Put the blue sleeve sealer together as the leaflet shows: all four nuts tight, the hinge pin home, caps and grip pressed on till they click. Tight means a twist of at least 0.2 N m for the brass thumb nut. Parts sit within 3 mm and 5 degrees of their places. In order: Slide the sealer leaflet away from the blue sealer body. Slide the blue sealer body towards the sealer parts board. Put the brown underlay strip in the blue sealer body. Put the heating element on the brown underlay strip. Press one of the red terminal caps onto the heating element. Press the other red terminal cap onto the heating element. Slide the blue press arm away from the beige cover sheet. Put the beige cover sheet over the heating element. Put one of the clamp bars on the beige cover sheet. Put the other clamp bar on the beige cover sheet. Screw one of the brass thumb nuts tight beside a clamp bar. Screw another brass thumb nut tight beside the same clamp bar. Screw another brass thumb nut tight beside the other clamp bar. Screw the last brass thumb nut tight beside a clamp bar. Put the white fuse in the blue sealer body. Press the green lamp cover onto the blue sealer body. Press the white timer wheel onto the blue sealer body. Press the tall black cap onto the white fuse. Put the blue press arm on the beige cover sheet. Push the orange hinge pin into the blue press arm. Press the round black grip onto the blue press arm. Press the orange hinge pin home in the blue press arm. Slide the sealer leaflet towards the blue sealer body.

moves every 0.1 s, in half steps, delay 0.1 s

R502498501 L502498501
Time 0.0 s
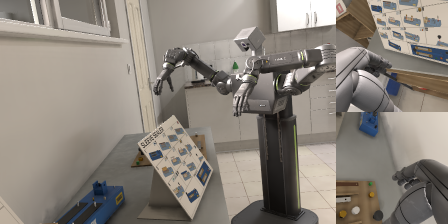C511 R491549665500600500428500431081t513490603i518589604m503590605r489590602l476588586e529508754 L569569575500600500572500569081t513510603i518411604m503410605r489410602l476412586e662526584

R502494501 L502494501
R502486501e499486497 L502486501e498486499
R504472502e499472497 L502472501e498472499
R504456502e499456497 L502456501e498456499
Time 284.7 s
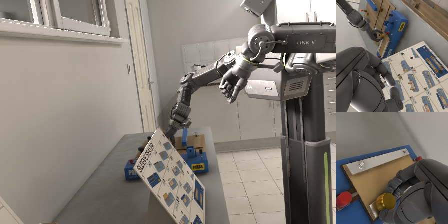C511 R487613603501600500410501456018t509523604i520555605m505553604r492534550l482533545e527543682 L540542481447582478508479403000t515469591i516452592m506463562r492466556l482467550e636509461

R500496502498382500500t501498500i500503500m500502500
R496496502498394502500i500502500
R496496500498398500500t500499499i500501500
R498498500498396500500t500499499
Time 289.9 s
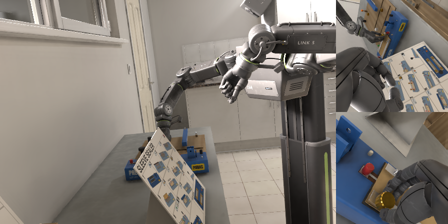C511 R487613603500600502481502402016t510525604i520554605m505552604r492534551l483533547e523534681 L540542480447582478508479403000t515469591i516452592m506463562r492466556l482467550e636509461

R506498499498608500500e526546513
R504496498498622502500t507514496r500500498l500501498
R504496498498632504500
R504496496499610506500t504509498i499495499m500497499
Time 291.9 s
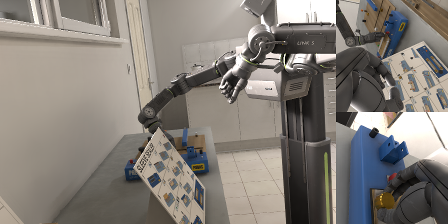C511 R487612602500600499581499441019t513522605i520555606m505553605r492534555l482532550e513541664 L540542480447582478508479403000t515469591i516452592m506463562r492466556l482467550e636509461

Rt500515495i499493497m500495498
Rt501515495i499492497m500495498l501500498
R504498502502504500500t502517495i499490497m500494498r500500498l500500498
R504498500502514500500r500500498
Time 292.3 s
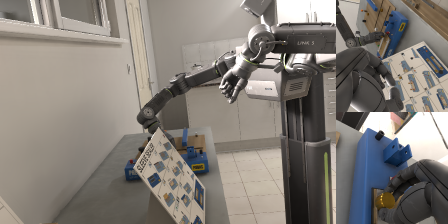C511 R487612602500600500584500446016t511525604i520555605m505552604r492534553l483533548e513541662 L540542481447582478508479403000t515469591i516452592m506463562r492466556l482467550e636510461

R502498500500530500500r500500498l500500498
R502498502500550500500t503518494r499500498
R502498502500566500500
R502498502500574500500r500500498l500501498
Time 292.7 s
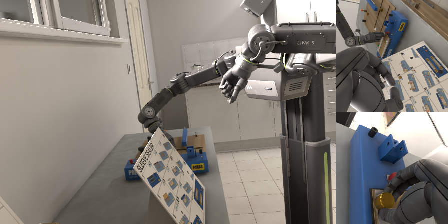C511 R487612602500600500575500434015t510524604i520554605m506551604r492534551l482533545e514541665 L540542481447582478508479403000t515469591i516452592m506463562r492466556l482467550e636510461

R502498500498576500500
R502498500498574500500e525482545
R502498500498574500500t505517494r500501499l500501499
R502496500500576500500
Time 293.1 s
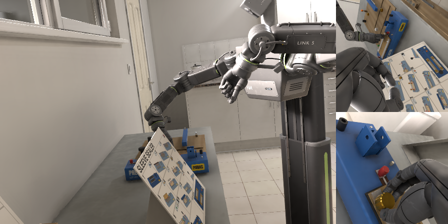C511 R487612602500600500539500408015t510525604i520553605m506551604r492534549l482534544e519539674 L540542481447582478508479403000t515469591i516452592m506463562r492466556l482467550e636509461

R504498500500576500500
R504498500500576500500t506518494r499501499
R504498500498574502500
R504498500498574502500
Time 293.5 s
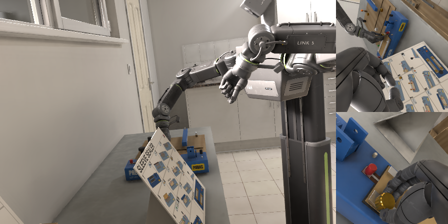C511 R487612603500600501495501400015t510524604i520553605m506551604r492535548l482535543e523535680 L540542481447582478508479403000t515469591i516452592m506463562r492466556l482467550e636509461

R504498498498574500500
R506498497500576500500
R504498498500576500500
R504496498500576502500
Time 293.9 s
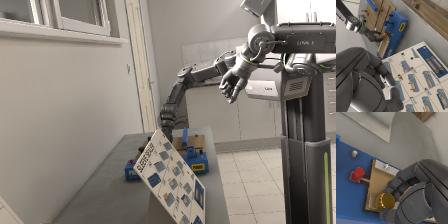C511 R487612603501600501452501412015t510524604i520553605m505551604r491535547l482535543e525535684 L540542481447582478508479403000t515469591i516452592m506463562r492466556l482467550e636509461

R504496496498576502500t508518495r500501499
R504496496498576502500
R502498496500576502500e487528477
R502498496500576502500
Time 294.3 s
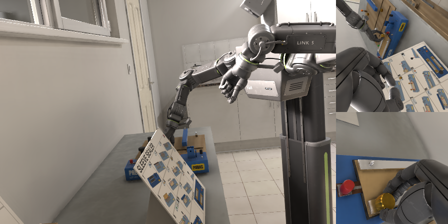C511 R487612603501600500418501442016t510524604i520553605m505551604r491536547l482535543e526539683 L540542481447582478508479403000t515469591i516452592m506463562r492466556l482467550e636509461

R502496496502566502500
R501496494500544502500
hold
hold
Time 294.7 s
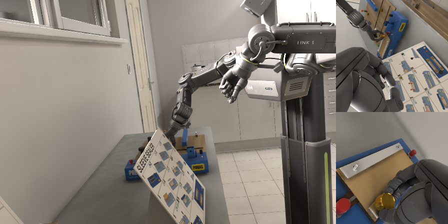C511 R487612603500600500402500478016t510524604i520553605m505551604r491536547l482535543e524543679 L540542481447582478508479403000t515469591i516452592m506463562r492466556l482467550e635509461

hold
Rt509519494m499495498
R502498496502496500500t505512497i499495499m500497499
R504498496502484500500t501502500i500499500m500499500
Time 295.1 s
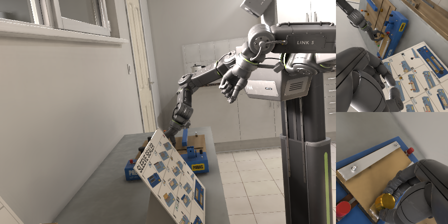C511 R487612603500600500402500481016t510524604i520553605m505551604r491536547l482535543e524544679 L540542481447582478508479403000t515469591i516452592m506463562r492466556l482467550e635509461

R504498498500462500500t500499500i500501500m501501500
R504498498500428500500t500498500i500501500m500502500
R504498498500398500500t501498500i500502500m500502500
R504498500500382500500t501498500i500502500m500502500e504456520
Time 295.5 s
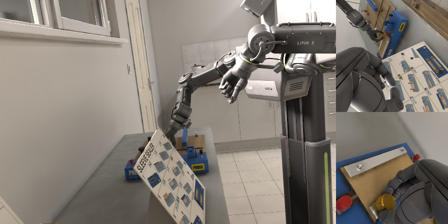C511 R487612603501600500408501462020t510522605i520555605m505553605r491536547l482535543e525542681 L540542481447582478508479403000t515469591i516452592m506463562r492466556l482467550e636509461

R502498502498382500500t500497500i500503500m500503500
R498496502498392500500m500502499e479454490
R496496502498402500500
R496496500498402500500
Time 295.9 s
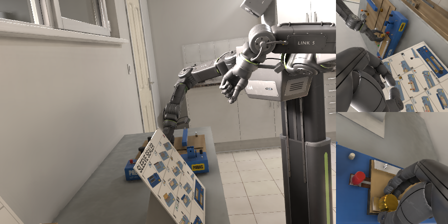C511 R488613603501600501453502412026t510519605i520557605m505557605r491536547l482535543e525534683 L541542480447582478508479403000t515469591i516452592m506463562r492466556l482467550e636509461

R498498500498394500500t501500500m500500501r500500501l500499502
R502496498498384498500t502501500i500501500m500501501r500498505l500499504
R504496498498376498500r500499504l501498505
R506496497498374498500t502507500i500494500m500497501r500498507l501499506
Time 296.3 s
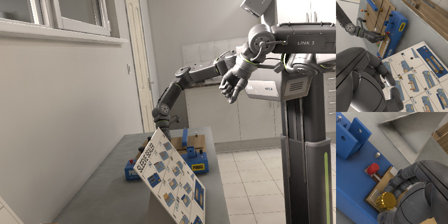C511 R487612603499600501513501401027t511518605i520558605m505558605r491535548l482534544e521535678 L540542481447582478508479403000t515469591i516452592m506463562r492466556l482467550e636509461

R506498497500372498500i500494500m500496501e451520411
R504498500500392498500t501506500i500494500m500495500l500500502
R502498500502432498500t500503499i500498499m500499499
R502498502502470500500t499510497i499497498m500498498r500501499l500500499
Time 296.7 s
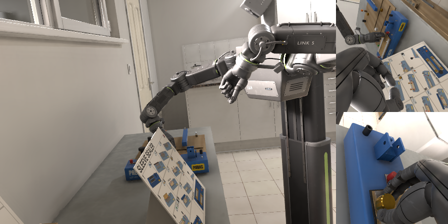C511 R487612602500600499576500435020t514522605i520554606m505554606r491533555l482533550e513539665 L540542481447582478508479403000t515469591i516452592m506463562r492466556l482467550e636510461

Rt499515496i499494498m500496498r500500497l501500498
Rt499516495i499493498m500495498
Ri499492498m500494498r500500498l501500498
R504498500502504500500t499517494i499491497m500493497r500500498l501500498
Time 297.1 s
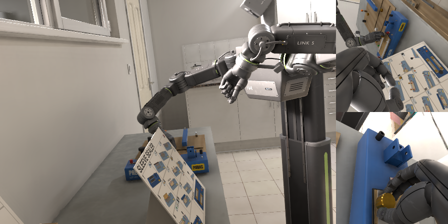C511 R487612603500600499584500445018t514524605i520554605m505554605r492533553l482533548e512539662 L540542481447582478508479403000t515469591i516452592m506463562r492466556l482467550e636510461

R502498500502516500500r500500498
R502498500500532500500t499518494r500500498l500500498
R502498500500552500500i498492498r500500498l500500498
R502498500500566500500
